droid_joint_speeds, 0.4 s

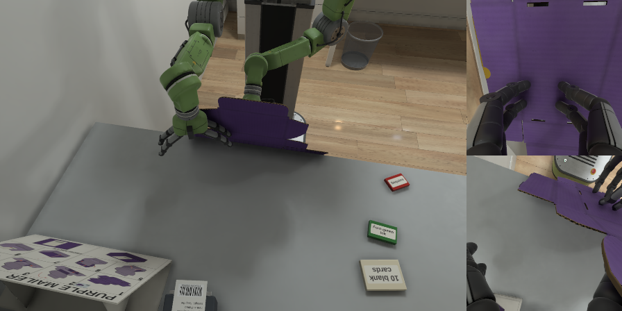R joints -4 25 38 40 134 129 29, 618 -158 921, -1 0 -100, -33 94 0, 126, tips 19 -101 127, 18 101 129, -18 100 130, -18 -100 130. L joints -50 -8 3 94 -28 -69 -95, 475 -32 811, 81 1 -59, 59 1 81, 42, tips 18 29 146, 18 -30 147, -18 -37 148, -18 27 146. Torso joints 756. Base. Camera 1117 86 1643, -55 -14 -82, -20 98 -3

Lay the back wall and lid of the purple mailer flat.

[0.00, 0.22, -0.29, -0.09, 0.16, -0.27, 0.16, 0.00, 0.000, 0.000, 0.000, 0.000, 0.000, -0.003, 0.000, 0.000, 0.000, 0.000, 0.000, 0.000, 0.27, 0.11, 0.23, 0.02, 1.10, -0.70, -0.48, 0.50, 0.000, 0.026, 0.001, 0.000, -0.014, 0.000, 0.000, 0.002, -0.004, 0.000, 0.031, 0.000, 0.000, 0.000, 0.000, 0.000]
